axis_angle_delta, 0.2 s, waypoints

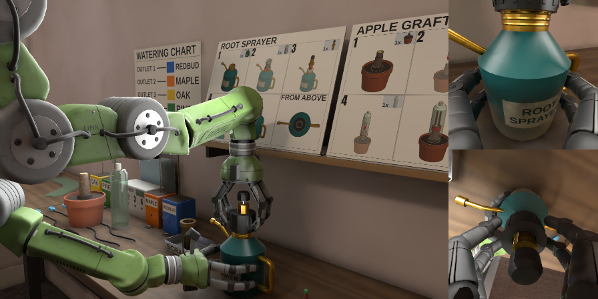R 587 -117 165, 0 -1 -100, 39 -92 1, 59, tips 18 -37 147, 18 37 146, -18 37 147, -18 -38 146. L 585 -117 56, 93 -36 -10, -37 -93 0, 94, tips 19 55 147, 18 -55 147, -18 -55 147, -18 55 147. Base. Camera -22 -715 455, 67 73 -15, 73 -68 0

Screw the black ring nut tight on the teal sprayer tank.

right position: 0.0 0.0 0.0; rotation: 0.01 0.01 1.00 27.1; gripper: 5.3; thumb: 0.0 0.5 0.0; index: 0.0 -0.5 0.1; middle: 0.0 -0.6 0.0; ring: 0.0 0.5 0.1
left position: 0.0 0.0 0.0; gripper: 8.0; thumb: 0.0 -3.1 -0.2; index: 0.0 5.4 -1.0; middle: 0.0 5.4 -1.0; ring: 0.0 -5.6 -1.1
base: -0.1 0.0 0.0
